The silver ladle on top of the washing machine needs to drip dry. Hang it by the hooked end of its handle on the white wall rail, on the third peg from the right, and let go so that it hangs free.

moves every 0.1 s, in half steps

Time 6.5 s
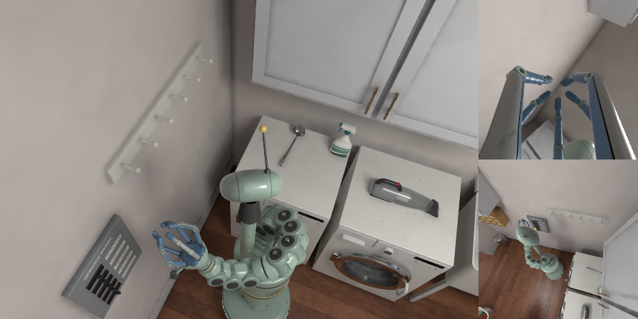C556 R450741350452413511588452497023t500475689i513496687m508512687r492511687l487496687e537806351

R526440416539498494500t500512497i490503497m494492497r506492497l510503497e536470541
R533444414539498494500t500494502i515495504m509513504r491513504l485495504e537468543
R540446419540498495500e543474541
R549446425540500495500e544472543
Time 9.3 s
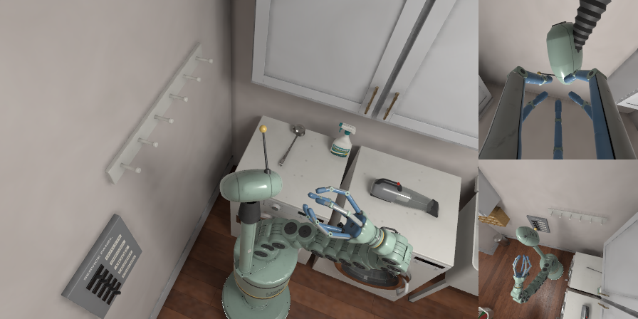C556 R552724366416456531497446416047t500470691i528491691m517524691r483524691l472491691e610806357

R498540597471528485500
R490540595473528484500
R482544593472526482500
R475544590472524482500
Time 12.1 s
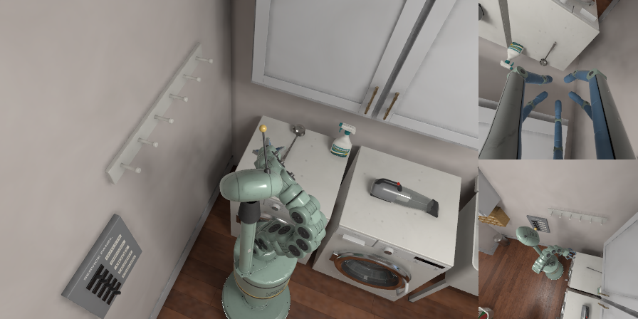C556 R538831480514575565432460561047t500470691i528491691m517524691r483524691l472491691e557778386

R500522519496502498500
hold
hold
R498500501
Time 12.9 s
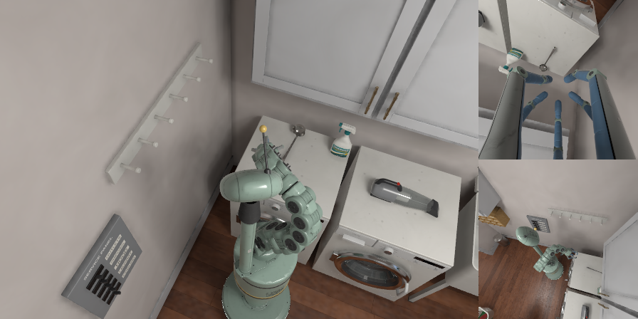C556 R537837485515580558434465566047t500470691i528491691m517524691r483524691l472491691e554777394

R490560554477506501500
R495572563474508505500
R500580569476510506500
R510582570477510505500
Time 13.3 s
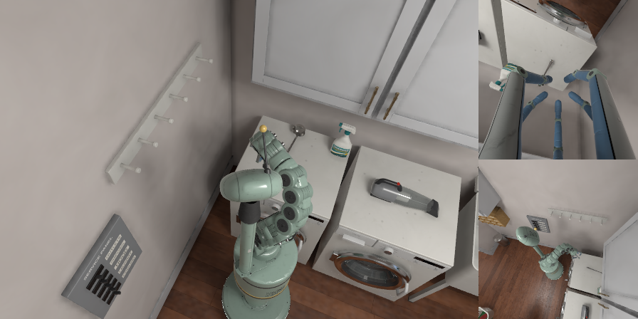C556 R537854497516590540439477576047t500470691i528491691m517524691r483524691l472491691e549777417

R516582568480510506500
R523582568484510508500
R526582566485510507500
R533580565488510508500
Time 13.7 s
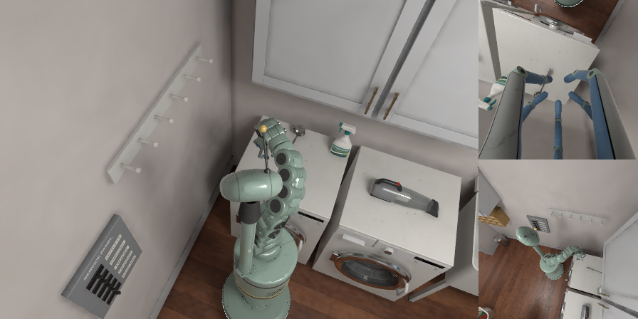C556 R541871511513596526447485583047t500470691i528491691m517524691r483524691l472491691e549784440

R539580563492510510500
R542580561495510510500
R546578560498510511500
R548578559499508513500
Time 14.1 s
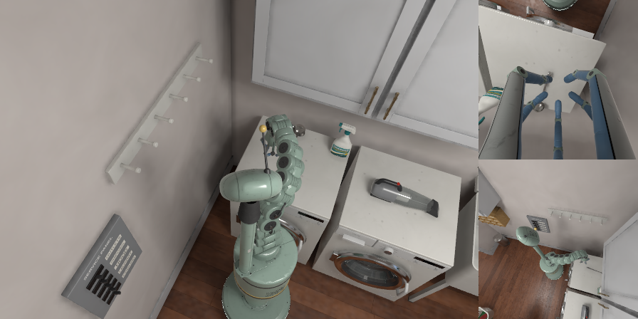C556 R550888523505598519454486588047t500470691i528491691m517524691r483524691l472491691e553796457

R551576557502508513500
R553576556504506514500
R555576552506506513500
R558576553510506515500e532562539
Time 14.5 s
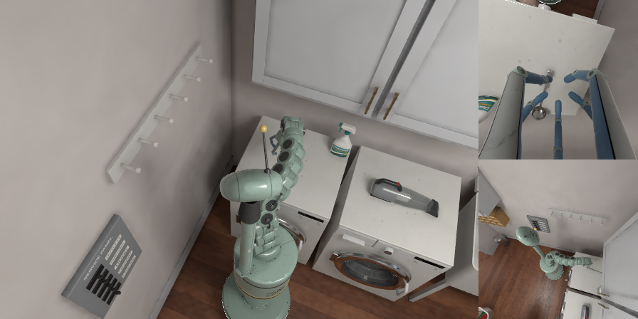C556 R560903533496598519460481590047t500470691i528491691m517524691r483524691l472491691e559810469

R558578553511506517500e536558541
R562578551514506517500e540568539
R563578550515504519500e544578538
R560578549518502520500e556578538
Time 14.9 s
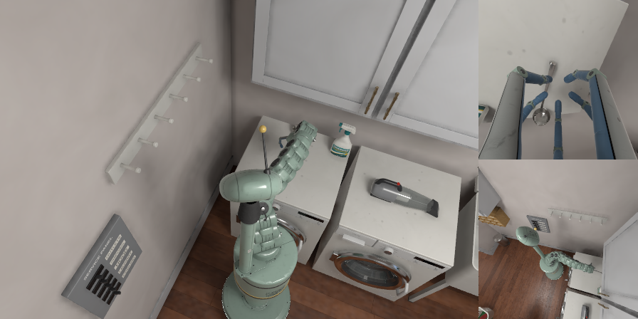C556 R573921545481594527467467589047t500470691i528491691m517524691r483524691l472491691e566825479

R560582549520502520500e565586534
R556584549522502524500e576594525
R551584546525500524500e580604520
R537578538524500522500e564602511
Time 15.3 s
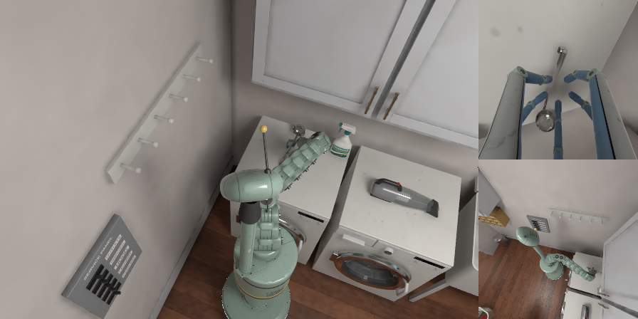C556 R583938556465585539474451583047t500470691i528491691m517524691r483524691l472491691e581846486

R520560530522500519500
R506540520516500513500
R502528513513500508500
R497512507
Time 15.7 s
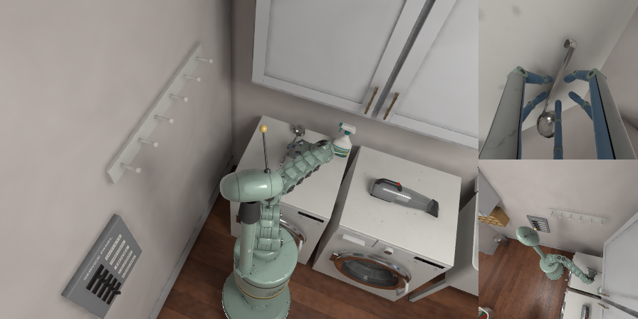C556 R584946560457577547479441578047t500470691i528491691m517524691r483524691l472491691e588862487

hold
R499498503
hold
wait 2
R498502501
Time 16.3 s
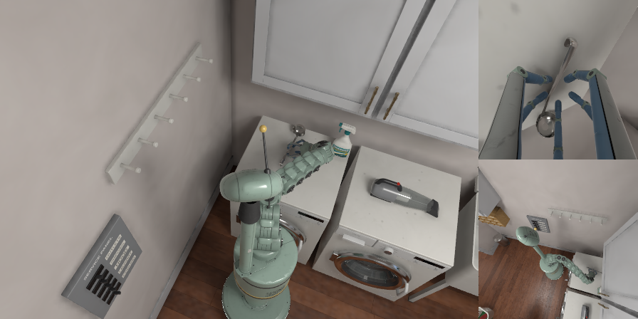C556 R584946560458577548479440577047t500470691i528491691m517524691r483524691l472491691e588862487

R497504502
R495506503
R493508504500498500500
R493508504
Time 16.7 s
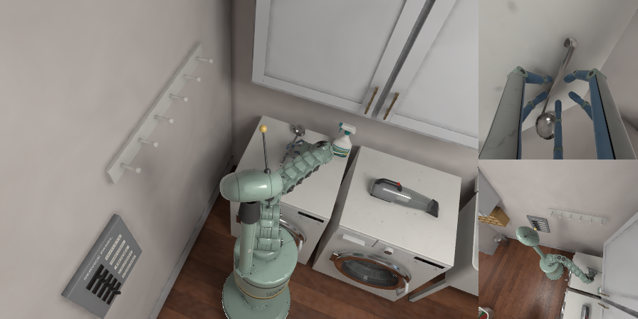C556 R583947561457577547478440577047t500470691i528491691m517524691r483524691l472491691e587863488

R493508504
R493508504
R494508506
R494508506
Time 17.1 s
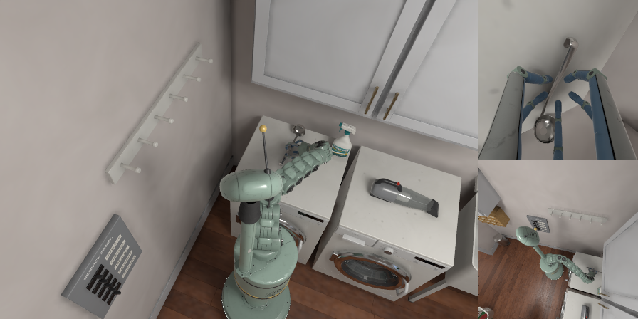C556 R582949562457577547478440577047t500470691i528491691m517524691r483524691l472491691e586865488

R493508504
R493508504
R493508504
R495508503
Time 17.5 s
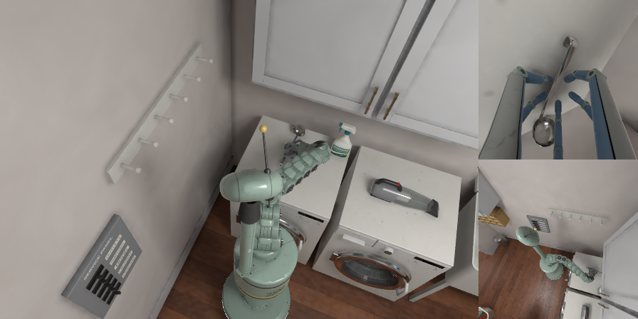C556 R581950563457577547478440577047t500470691i528491691m517524691r483524691l472491691e586866489

R495508503500498500500
R495508503
R496508505
R496508505
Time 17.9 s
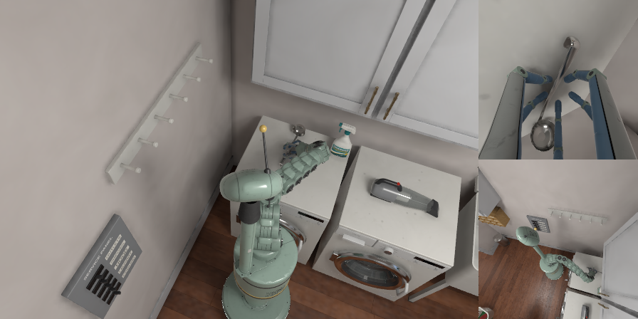C556 R579952564457577547477440577047t500470691i528491691m517524691r483524691l472491691e585868490

R496508505
R494508506
R494508506
R494510506
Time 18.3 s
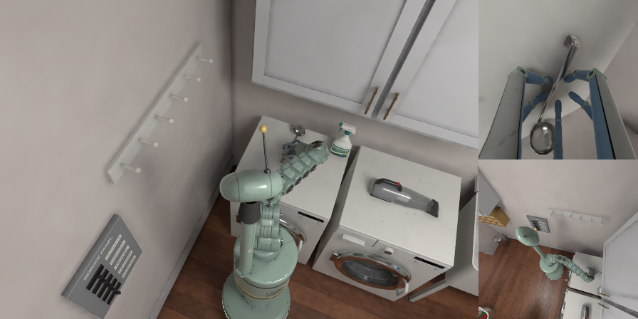C556 R579954565457577547477440577045t500472690i528491691m517524691r483524691l472491691e585870491

R500500500t500498501
Rt500496502
Rt500496502
hold
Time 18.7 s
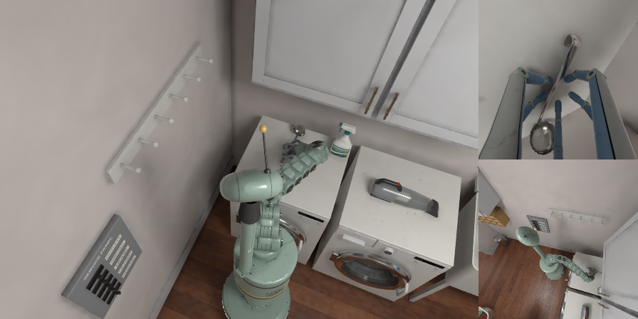C556 R579954565457577547477440577046t500472691i528491691m517524691r483524691l472491691e585869491

Rt500496501
hold
R499502498t500500501i498501500m499499500r501499500l502501500
Rt500504500i496501500m498497500r502497500l504501500
R499504498t500504500i496501500l504501500
R500504500t500505500i496501500m498497500r502497500l504501500
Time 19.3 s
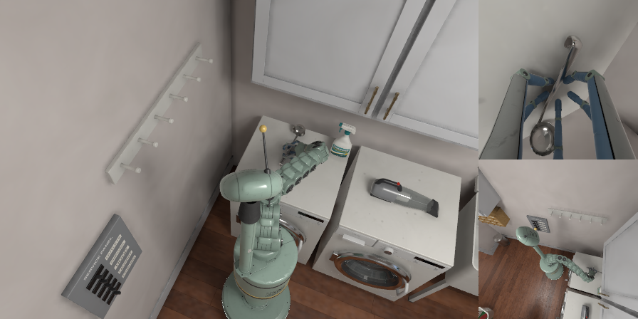C556 R578954565457577547477440577038t500476691i525492691m515521691r485521691l476492691e585869491

R501504502i496501500m498497500r502497500l504501500
R501504502i496501500r502497500
R500504500t500503499i496501499m498497499r502497499l504501499
Rt500511496i484505494m491488495r509488495l515505494
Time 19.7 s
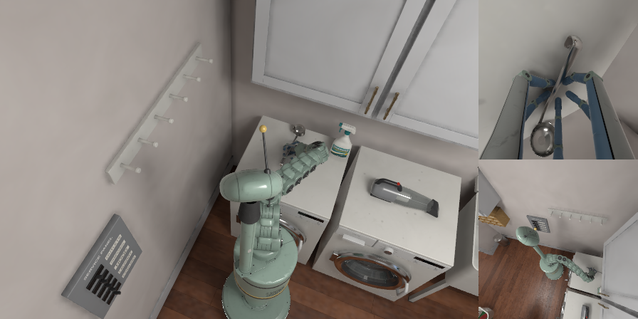C556 R579955565457577547478440577029t500480691i522493691m513517690r487517690l479493691e585870491

Rt500518493i474508489m485480490r514480490l525508489
Rt500514494i478507491m489485493r511485493l522507491
Rt500506498i493502498m497496499r503496499l511504497
Rt500501501i504499503m502503503r499500502l501501502
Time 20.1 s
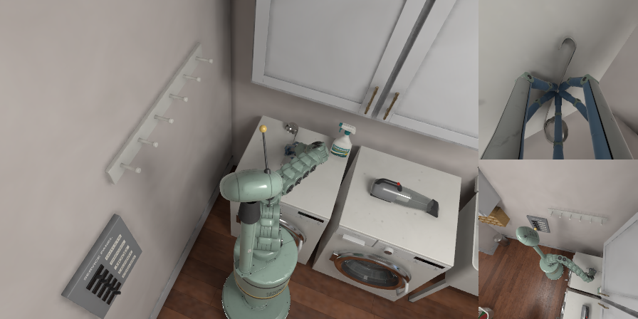C556 R579955565457577547478440577006t500489688i509497687m504506686r495507686l489496688e585870491

Rt500498502i508497504m505506504r497504503l496499503
Rt500501500i504498502m503503502r498503502l500500501
R497502502498494501500t500513494i487504494m491488493r508488493l516506492
R496500505500486500500t500527486i462512478m478470480r521472481l537512478
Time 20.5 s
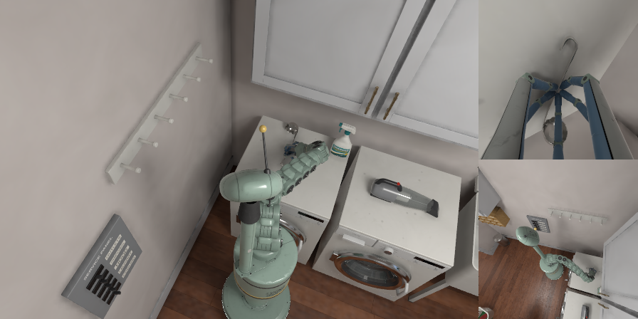C556 R578955565455577545475441577003t500490688i511496688m502503685r495507687l490497688e585871491

R498502504500488500500t500532482i455515470m476466474r525466474l544514471
Rt500525487i466511480m485479485r519473481l535511479
Ri469510482
R501500502t500523488i472509484m487483488r518475483l532511481
Rr517475483
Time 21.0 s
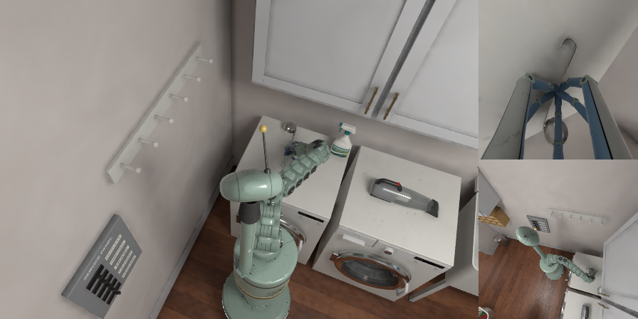C556 R578955565453577543472441576000t500490688i508497687m501501684r495507686l490497688e586875492

R502500499e507492500
Re507488500
R502500499
hold
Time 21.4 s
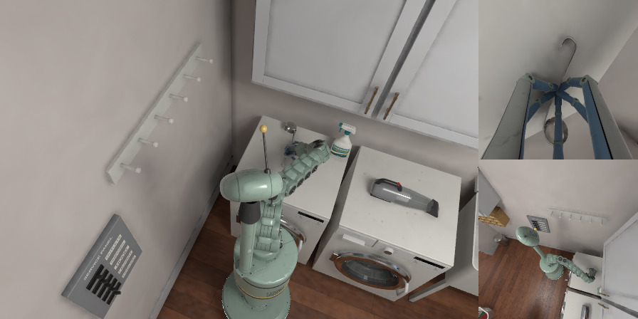C556 R578955565453577544472441575001t500490688i508497687m501501684r495507686l490497688e587874492

Ri472508485m486483488r517474483l532511482
Ri472508485m486483488r517474482
Ri472508485m486483488r517474482
R500500500i472508485m486483488r517474482
Ri472508485m486483488r517474482
Ri472508485m486483488r517473482
Ri472508485m486483488r517473482
Ri473507485m486483488r517473482
R499492498498502501500i473507485m485483487r517473481
R498482494498502504500i473507485m485483487r517473481
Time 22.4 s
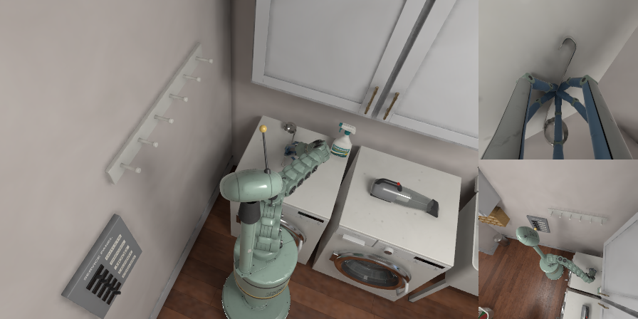C556 R578955565453577543473441576000t500490688i508497688m501501684r495507686l490497688e587873492

R494468487495504508500i473507485m485483487r517473481
R494456483493506512500t499527485i467509481m482479483r520468476l537512477
R487438480492510517500t499531483i462510477m479475479r522464472l542514473
R482422476490512521500t499534479i458512472m476471474r525461467l547515467
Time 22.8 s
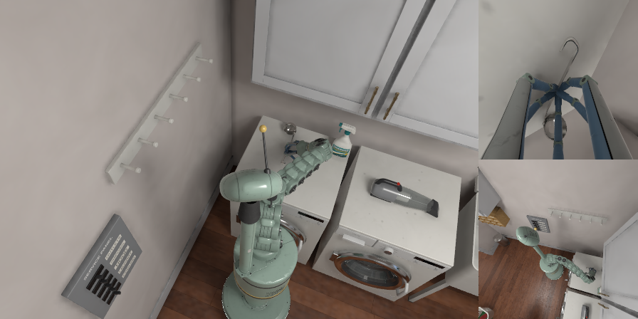C556 R577948562450576542480442579000t500491688i508497687m501501683r495506686l490497688e588864490

R471412471486512523500t499534480i458512473m476471475r525461467l547515468
R469402470486512523500t499534480i459512473m476471475r525460467
R461404466483512525500t499534480i459511474m476471475r525460467
R457404466483510525500t499534480i459511474m476472475r525460467
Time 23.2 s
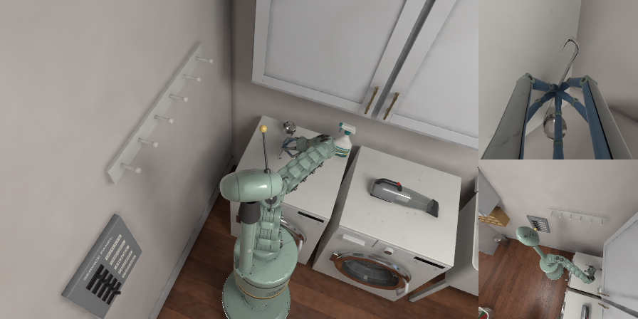C556 R570929555442571541497448585000t500491687i508497687m501501683r495506686l490497688e589847484

R453406468483510525500t499534480i459511474m476472475r525460467
R452406469483512525500t499534480i459511474m476472475r525460466l547516467
R446408468483512525500t499534480i459511474m476472475r525460466l547516468
R444408469483510525500t499534480i459511474m476472475r525460466l546515468
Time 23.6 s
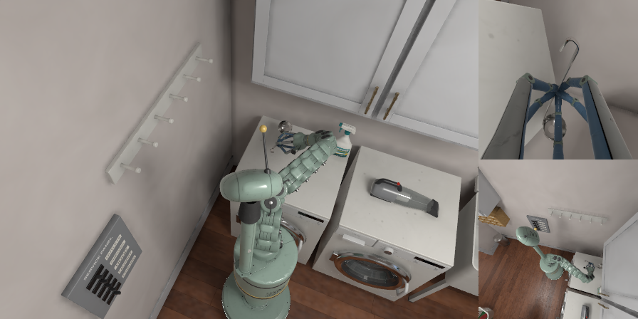C556 R557906548433564539516462591000t500491687i508497687m501501683r496506686l490497688e588832477

R442410469482510524500t499534480i460511474m476472475r525460466l547516467
R441412472482510524500t499534480i460511475m476472475r525460466l547516467
R438412471482510524500t499534480i460511475m476472475r525460466
R437416472482508524500t499534480i460511475m476472476r525459466l547516467
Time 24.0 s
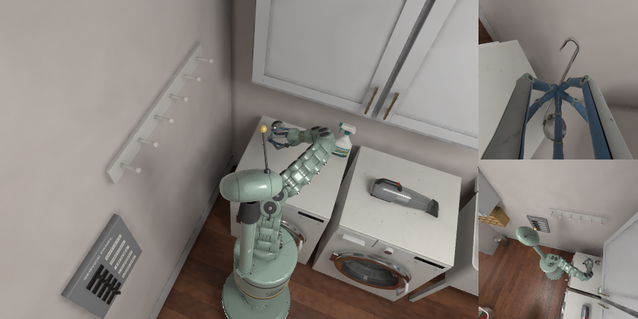C556 R544888541427557536529478593000t500491687i508497687m501501683r496506686l490497688e586819469

R437414472481508522500t499534480i460511475m476472475r525459465
R434416472481510522500t499534480i460510475m476472475r525459465
R433414474481510522500t499534480i460510475m476472475r525459465l547516468
R432416473480510520500t499534480i461510476m476472476r525459465l548516467
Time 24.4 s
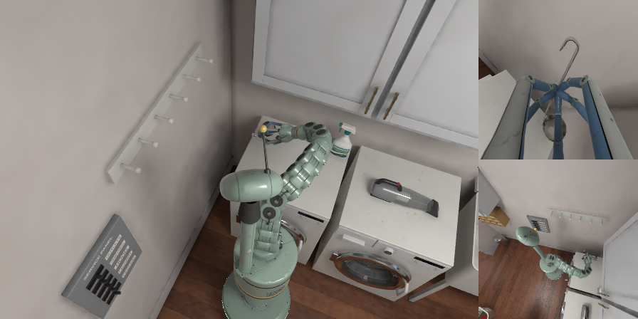C556 R529869535421550535538496592000t500491687i508497687m501501683r496506686l490497688e581809462

R431418475481510519500t499534480i461510476m476473476r525459465l547516467
R431418475481510519500t499534480i461510476m476473475r525459464l547516467
R429420475479510519500t499534480i461510476m476473475r525459464l547516467
R427422476479510519500t499534480i461510476m476473476r525459464l547516467e457452471
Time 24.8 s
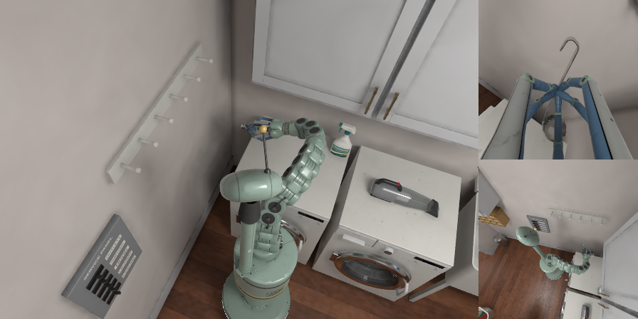C556 R516854530418545534544513589000t500491687i508497687m501501683r496506686l490497688e574799454

R428420473480510518500t499534480i461510477m476473476r525459464l547516467
R428422473480510518500t499534480i461510477m476473476r525458464l548516467
R424420475480510518500t499534480i462510477m476473476r525458464l547516467
R425422477479510516500t499534480i462509477m476473476r525458464l548516467
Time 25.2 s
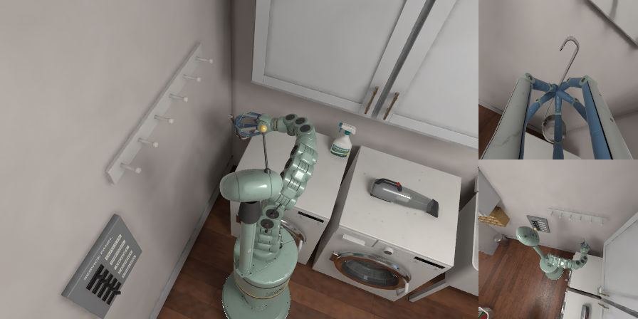C556 R498835524415540535549534580000t500491687i508497688m501501683r496506686l490497688e564789447

R425422477480512513500t499534480i462509477m476473476r525458464
R425422477480512513500t499534480i462509477m476473476r525458464
R424422475481512515500t499534480i462509477m476473476r525458463l548516466
R424422478479512516500t499534480i462509477m476473476r525458463l547516467
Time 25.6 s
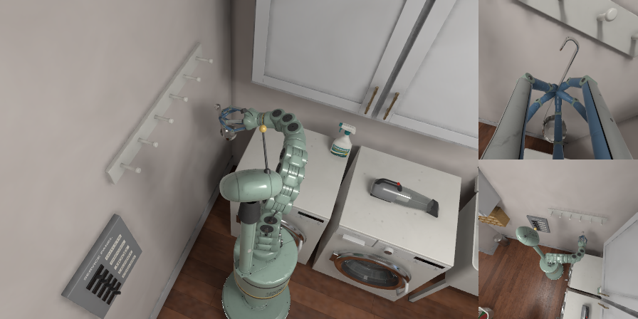C556 R484820520415538536551549571000t500491687i508497688m501501683r496506686l490497688e552780440

R423422476478512514500t499534480i462509477m476474476r525458463l548516466
R424424478479512511500t499534480i462509478m476474476r525458463l548516466
R435432480483510511500t499534480i463509478m476474476r525458463l548516466
R447446484487508509500t499534480i463509478m476474476r525458463l548516466
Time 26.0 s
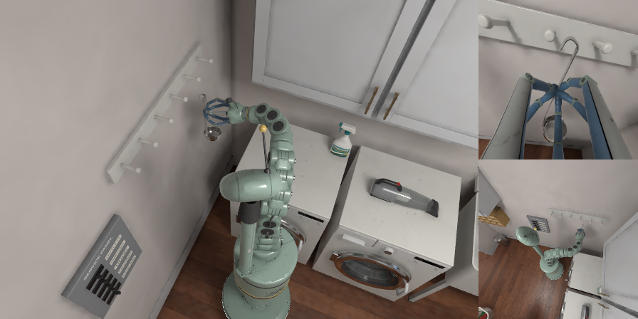C556 R466802515415536538552564556000t500491687i508497688m501501683r496506686l490497688e539774433

R463464491490506507500t499534480i463509478m476474476r525457463l548516466
R475476495493504504500t499534480i463509478m476474476r525457462l548516466
R488486496t499534480i463508478m476474476r525457462l548516466
Rt499534480i463508479m476474477r525457462l548516467
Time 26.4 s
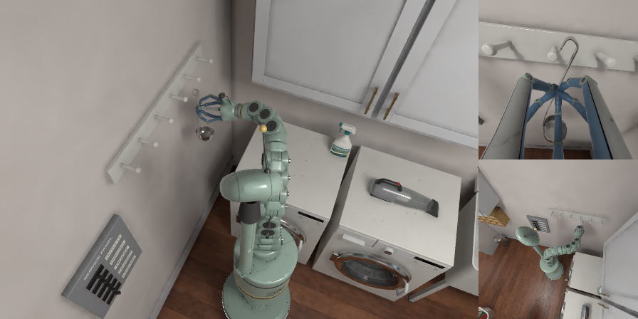C556 R460797514415536539552569550000t500491687i508497688m501501683r496506686l490497688e535772432

Rt499534480i463508479m476474477r525457462l548516467
Rt499534480i463508479m476474477r524457462
Rt499534480i464508479m476474477r524457462l548516466
Rt499534480i464508479m476475477r524457462l548517466
R499500503501496502500t499534480i464508479m476475477r524457462l548516466
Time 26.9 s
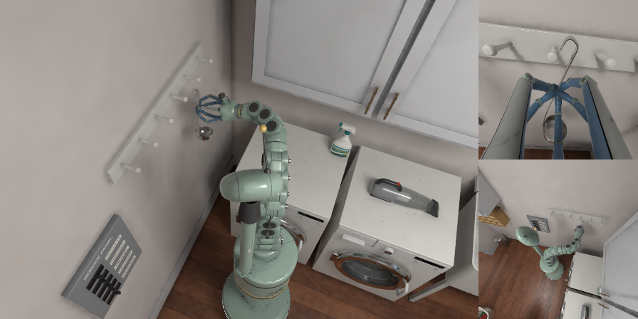C556 R460797514415536539552569551000t500491687i508497688m501501683r496506686l490497688e535772432

R494500506501488502500t499534480i464508480m476475477r524457462l548516467
R488502510502482503500t499534480i464508480m476475477r524457462l547516467
R485502510502478503500t499534480i464508480m476475477r524456461l548516467
R482504509502482503500t499534480i464507480m476475477r524456461l548517466
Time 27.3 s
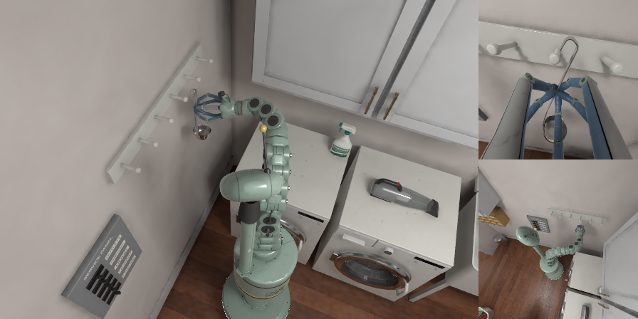C556 R457797515410534529545569557000t500491687i508497688m501501683r496506686l490497688e537774441

R474506512502490503500t499534480i464507480m476475477r524456461l548516467
R463506510t499534480i464507480m476475477r524456461l548516467
R453508512t499534480i465507480m476475477r524456461l548516467
R451512513t499534480i465507480m476475477r524456461l547516467
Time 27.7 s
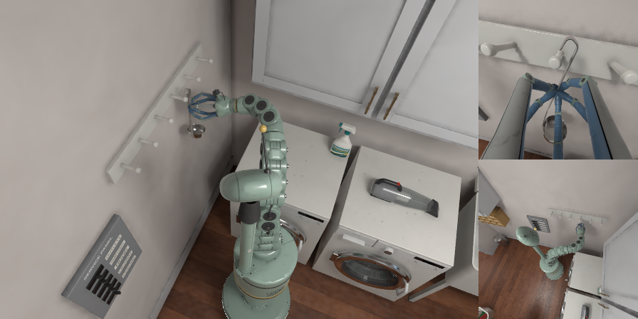C556 R450798517409533525541569560000t500491687i508497688m501501683r496506686l490497688e534776447

R454514506t499534480i465507480m476475477r524456460l547516467
R463512498t499534480i465507481m476476478r524456461l547516467
R476514492t499534480i465507481m476476478r524456461l548517467
R486516490t499534480i465507481m476476478r524456460l548517467
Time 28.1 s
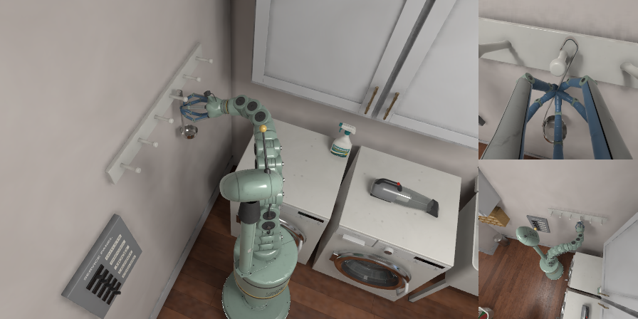C556 R442801517409532525541569560000t500491687i508497688m501501683r496506686l490497688e529777447

R495518492t498534480i465507481m476476477r524456460l547516467
R498518497t498534480i465506481m476476477r524456460l547516467
R499518498t498534480i465506481m476476477r524456460l547516467
R501516497t498534480i466506481m476476477r524456460l547516467
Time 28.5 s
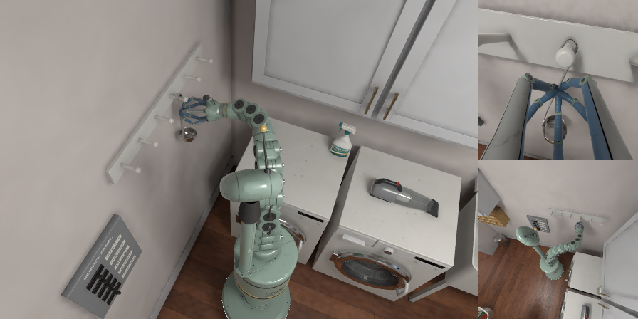C556 R441805516409532525541569560000t500491687i508497688m501501683r496506686l490497688e529778446

R501512497t498534480i466506481m476476478r524456460l547516467
R500506500t498534480i466506481m476476478r524456460l547516467
R500504500499500498500t498534480i466506481m476476478r524456460l548516467
Rt498534480i466506482m476476478r524456460l548517467
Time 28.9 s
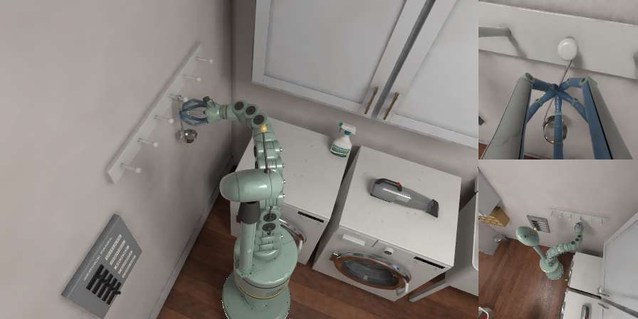C556 R441807516409533525541569560000t500491687i508497688m501501683r496506686l490497688e529778446

Rt498534480i466506482m476476478r524456460l548517466
R501500502t498534480i466506482m476476478r524456460l547516467
Rt498534480i466505482m475477478r524456460l547516467
Rt498534480i466505482m475477478r525456460l548516467
Rt499520490i481503491m486486489r515473481l529510484
Rt500502499i498500499m498499499r502497499l503501499
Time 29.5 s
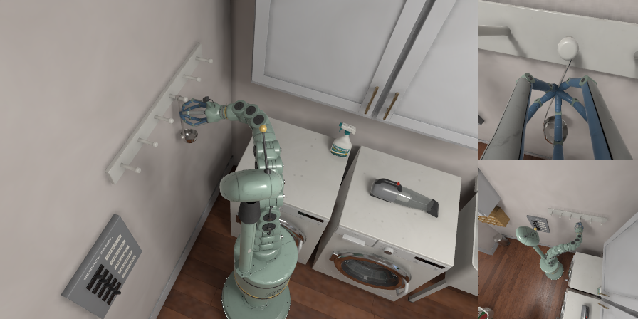C556 R441807516409533525541569560000t500490688i508497688m501501683r496506686l490497688e529778446

Rt500499500i501500500m500501500r500501500l499500500
Rt500499500i501500500m501501500r499501500l499500500
Rt500499500i501500500m501501500r499501500l499500500
Rt500499499i502499499m501502500r499501499l498500499
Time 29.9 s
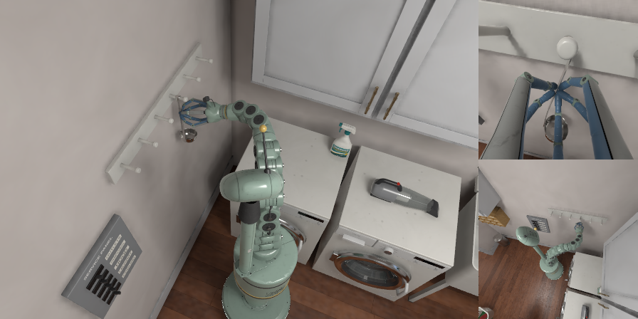C556 R441807516409533525541569559005t500487688i510497689m502503683r494509687l488496689e529778446

Rt500492501i510497501m507509504r496506502l493498501
Rt500488502i513496502m509513506r494508503l489497502
Rt500490503i512496503m509512506r494508504l491497503
Rt500496502i505498502m506508504
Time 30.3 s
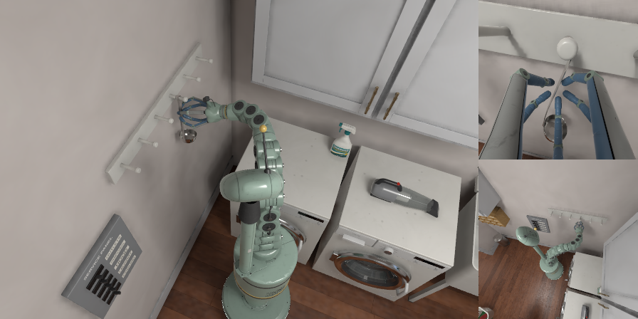C556 R441807516409533525541569559029t500476690i523493690m511515689r488517690l478493690e529778446

R504500499t500494501i506498501m506509502r495507501l494498501e495500496
R511498498t500490500i509497500m508512501r492511500l490497500
R521496499t500485500i514495500m510514500r490514500l485495500
R534490497t500487500i513496500m509512500r491512500l487496500
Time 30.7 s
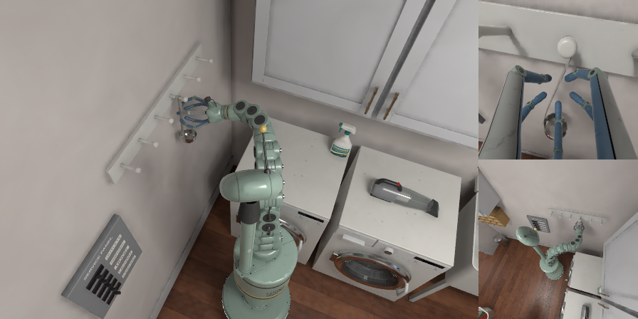C556 R443807516409533525541569559058t500464691i533489691m520528691r479528691l467489691e529778446

R547488491t500492500
R558484483l496499500
R565482479
R570482479
